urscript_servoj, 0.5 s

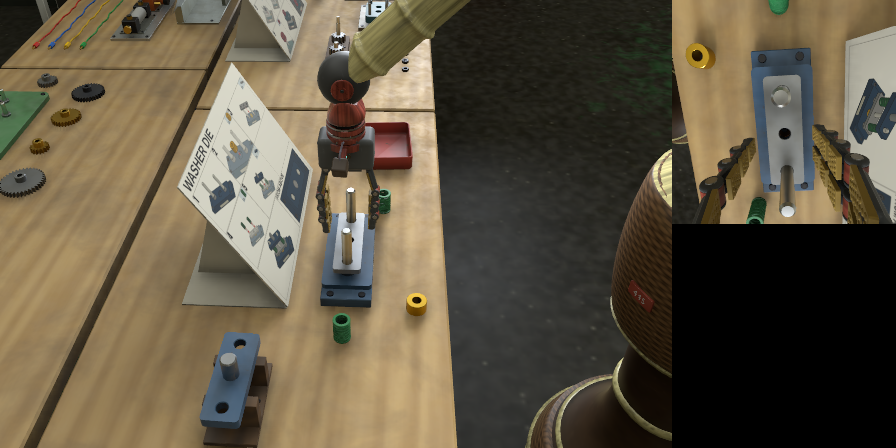R joints 23 42 9 83 0 47 91, 661 -259 106, -1 1 -100, 92 -40 -1, 68. Torso joints 255. Camera 955 633 874, -22 -74 -64, -95 31 -3
servoj([0.3933, 0.7371, 0.1488, 1.4422, 0.0085, 0.8171, 1.5847])
rq_move(124)
set_torso([0.255])

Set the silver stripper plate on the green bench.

servoj([0.3907, 0.7687, 0.1680, 1.4335, 0.0029, 0.7679, 1.5820])
rq_move(182)
